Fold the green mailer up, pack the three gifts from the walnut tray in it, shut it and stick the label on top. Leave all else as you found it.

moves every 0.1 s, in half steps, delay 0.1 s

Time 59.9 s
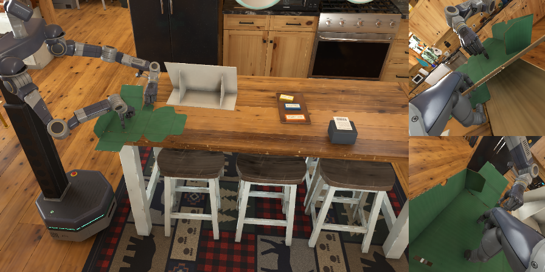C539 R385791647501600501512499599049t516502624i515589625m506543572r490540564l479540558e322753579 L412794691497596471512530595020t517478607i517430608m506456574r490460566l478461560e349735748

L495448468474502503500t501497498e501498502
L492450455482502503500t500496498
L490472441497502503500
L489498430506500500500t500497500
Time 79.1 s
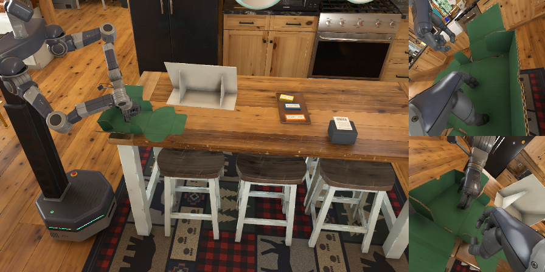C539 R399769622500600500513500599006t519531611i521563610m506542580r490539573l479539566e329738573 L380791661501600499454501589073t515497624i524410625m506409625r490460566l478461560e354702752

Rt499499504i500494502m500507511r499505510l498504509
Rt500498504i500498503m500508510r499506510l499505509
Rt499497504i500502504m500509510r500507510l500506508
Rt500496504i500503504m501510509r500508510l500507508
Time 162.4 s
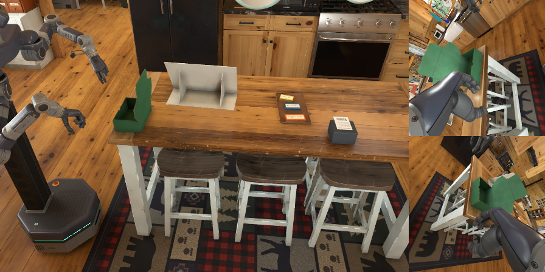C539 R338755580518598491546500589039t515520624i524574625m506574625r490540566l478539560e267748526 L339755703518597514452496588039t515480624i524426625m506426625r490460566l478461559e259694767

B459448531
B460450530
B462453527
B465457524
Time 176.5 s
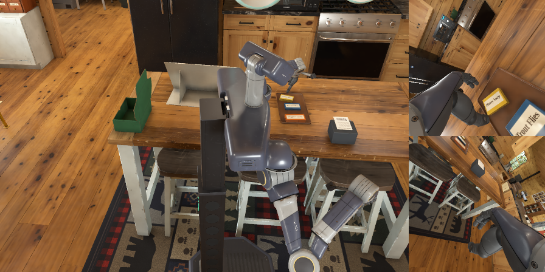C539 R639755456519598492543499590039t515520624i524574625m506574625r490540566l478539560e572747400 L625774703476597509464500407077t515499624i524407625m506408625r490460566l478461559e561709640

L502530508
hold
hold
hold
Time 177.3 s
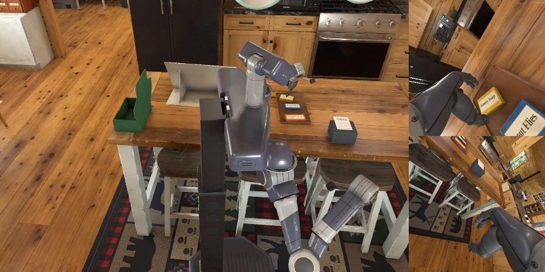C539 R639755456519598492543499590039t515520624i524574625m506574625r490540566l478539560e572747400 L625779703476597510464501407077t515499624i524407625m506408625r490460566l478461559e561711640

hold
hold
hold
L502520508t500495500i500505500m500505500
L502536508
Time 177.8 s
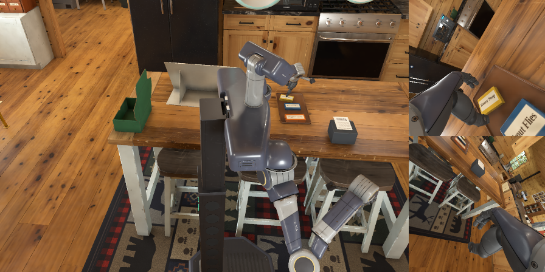C539 R639755456519598492543499590039t515520624i524574625m506574625r490540566l478539560e572747400 L625779703476597510464501407077t515499624i524407625m506408625r490460566l478461559e561711640

L502540508i500505500m500505500
L504534507t500497500m500502500e494492502
L504532505t501487500i500507500m500506499r500500498l501500498e494486502
L504528505t500496500i500503500m500502500r500500499l501500500
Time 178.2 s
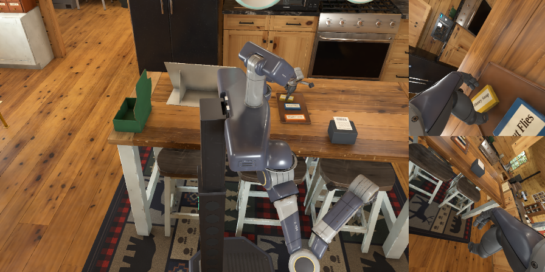C539 R639755456519598492543499590039t515520624i524574625m506574625r490540566l478539560e572747400 L625786703476597510464501407066t515494624i524413625m506413625r490460566l478461559e563715639

L504526507t500501500i500499500m500499500
L502522508i500497500r500500501
L502514508
hold
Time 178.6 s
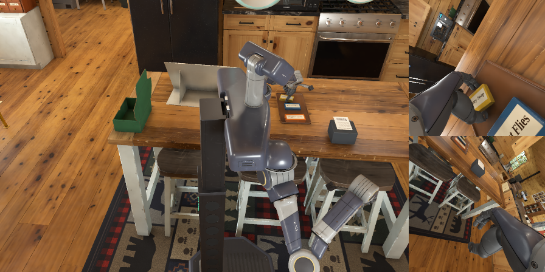C539 R639755455519598492543499590039t515520624i524574625m506574625r490540566l478539560e572747400 L625790703477597511464502407062t515492625i523416625m506413625r490460566l479461559e564717638

Li501497500
hold
Lt500496500i501504500m500504500
Li501505500m500505500
Lt500496500m500505500
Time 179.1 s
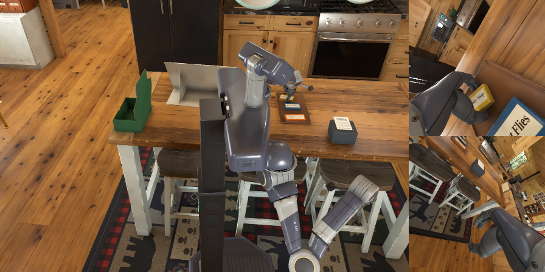C539 R639755456519598492543499590039t515520624i524574625m506574625r490540566l478539560e572747400 L625790703477597511464502407058t515490625i524417625m506416625r490460566l479461559e564717638

Lt500496500i500505500m500505500
Lt500496500i500505500m500505500
Lt500496500m500505500
Lt500496500m500505500
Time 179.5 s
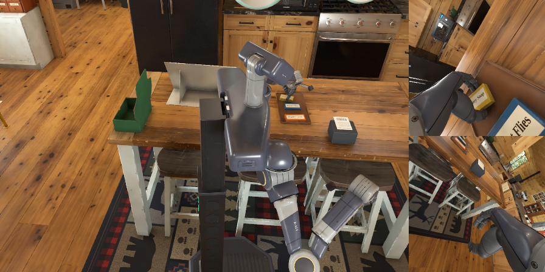C539 R639755456519598492543499590039t515520624i524574625m506574625r490540566l478539560e572747400 L625790703477597511464502407052t515487625i524417625m506422625r490460566l479461559e564717638

Lt500496500m500505500
Lt500501500m500499500
Lt500497499i500501500m500501499
Lt501490499i500505500m500505499r500499498l500500499
Lt501482498i499509500m500509498r500500497l500500497
L501510504t501482497i499511499m500510497
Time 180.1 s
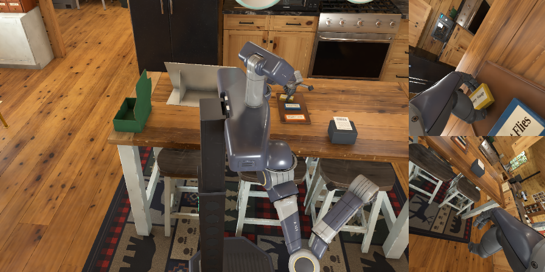C539 R639755456519598492543499590039t515520624i524574625m506574625r490540566l478539560e572747400 L625790703477597511464502407049t515485624i523418625m506423625r490460566l479461559e564717638

L501504504t500483497i500511499m500513497r500500497l501500497
L501494504t500483496m500515496r500500497
L502482506l501499498
L503470503498498501500t500481497i500506500m499513497r500500497l500500498
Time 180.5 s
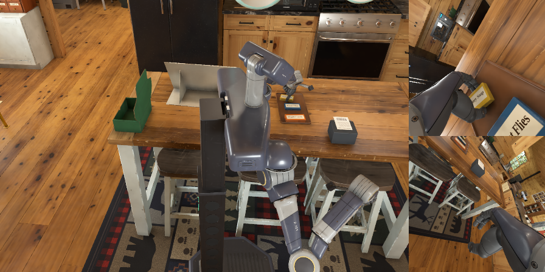C539 R639755456519598492543499590039t515520624i524574625m506574625r490540566l478539560e572747400 L625789703476597510464501407045t515483624i524423625m507424625r490460562l479460555e563716639

L506468478498480501500
L511472457500464500500r500499497l500500498
L512482470500472500500
hold
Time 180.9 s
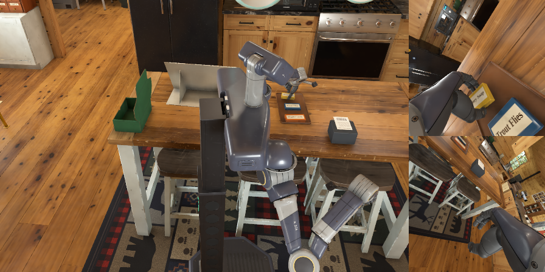C539 R639754456519598492543499590039t515520624i524574625m506574625r490540566l478539560e572747400 L626782696475597506479501402045t515483625i524423625m506424626r490460559l479460553e565712639

Lt500481496r500499498l500499499
hold
L501504498e493472504
L510508462498492501500i499506499r499499499l500499499e499474502
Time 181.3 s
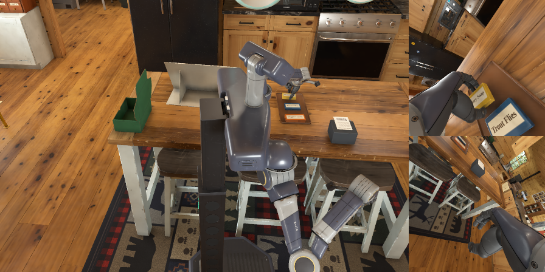C539 R639754456519598492543499590039t515520624i524574625m506574625r490540566l478539560e572747400 L626782696475597505482501402045t515483624i524423626m506424626r490459557l478459552e566712639

L517512427500484500500e504476501
L518514429500484500500e510482499
L509514452500488500500e512482499
L504518478498494501500e504490499
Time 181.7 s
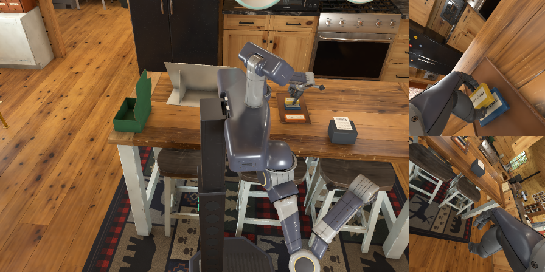C539 R639755456519598492543499590039t515520624i524574625m506574625r490540566l478539560e572747400 L629784682474597503491501400045t515483624i523423625m506424626r490458556l478458551e568711638

L503518495e502490499
L501518504e500494500
L503516503e500494500
L502512501e498488501
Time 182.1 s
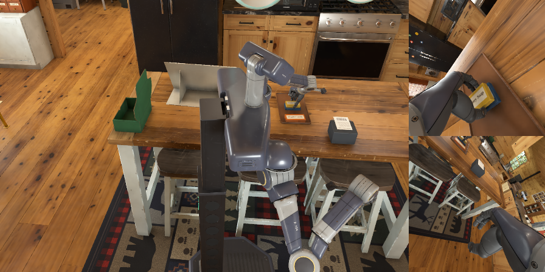C539 R639754456519598492543499590039t515520624i524574625m506574625r490540566l478539560e572747400 L629786680474597503493501400045t515483624i523423625m506424626r490458556l478458551e568712638

hold
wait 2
L501512504t500490499i500503500m500506499
Lt501500500i500500501m500501500
Lt500501500i500498500m500498500
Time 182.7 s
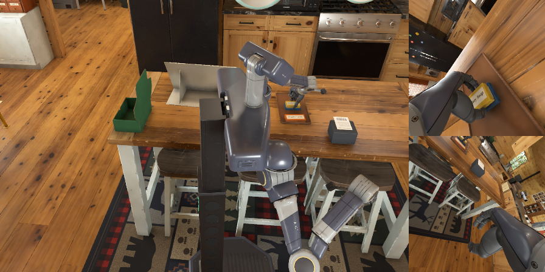C539 R639755456519598492543499590039t515520624i524574625m506574625r490540566l478539560e572747400 L630787680474597503493501400045t515484624i523423625m506424625r490458556l478458551e569712638

Lt500502500i500497500m500497500
Lt500503500i500496500m500496500
Lt500508500i500492500m500492500r500501502l500501501
Lt501511500i500492500m500491500r501503503l500500503
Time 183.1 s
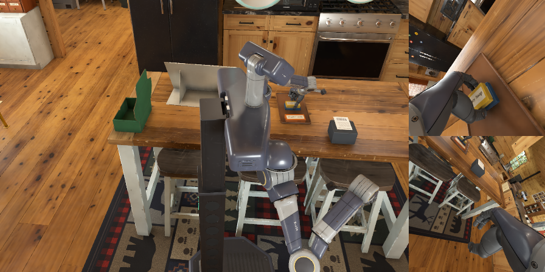C539 R639755456519598492543499590039t515520624i524574625m506574625r490540566l478539560e572747400 L630788680474597502493500400052t514487624i523419626m506420626r490458556l478458551e569713638

Lr500501506l500501504
Lt500503500l501503504
Lr500500503l501502505
L503504503i501500500r500500502
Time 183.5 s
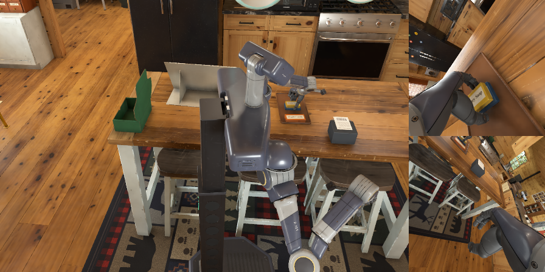C539 R639755456519598492543499590039t515520624i524574625m506574625r490540566l478539560e572747400 L630788680474597502493500400069t515496624i523412626m506412625r490459562l478461556e569713638

L503508503t500499500r500500502
L501516504r500500502l500500502
L501522504r500500502
L501520504r500500502
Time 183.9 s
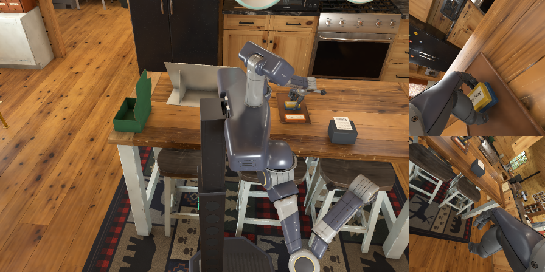C539 R639755456519598492543499590039t515520624i524574625m506574625r490540566l478539560e572747400 L630789680474597502493500400068t515495624i524412626m506412625r490460564l478461559e569714638

hold
Li500499500
L501512504
hold
Lt500495500i501505500m500505500
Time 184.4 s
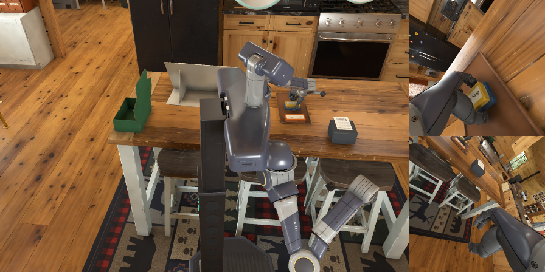C539 R639755456519598492543499590039t515520624i524574625m506574625r490540566l478539560e572747400 L630790680474597503493502400068t515495624i523413625m506412625r490460566l478461560e569715638

Li501505500
Lt500495500m500505500
Lt500496500i500505500m501505500
Lt500501500i500506500m501505500
